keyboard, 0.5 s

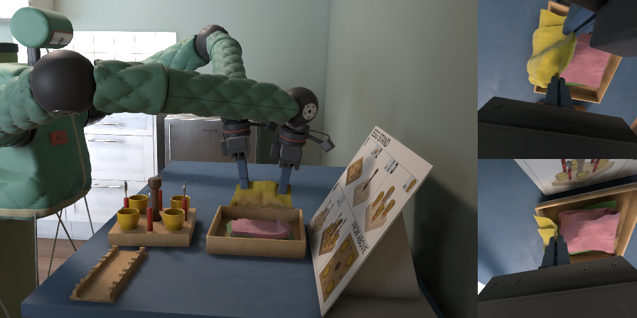R 112 311 1073, -13 98 15, -8 14 -99, 3. L 19 304 1084, 15 99 -6, -8 -5 -100, 3. Base. Camera 419, 0 22 98, 100 -2 0

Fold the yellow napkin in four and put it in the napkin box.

R> a4 f22 s35 i5 q1 z2 L> a3 f22 s36 i1 x3
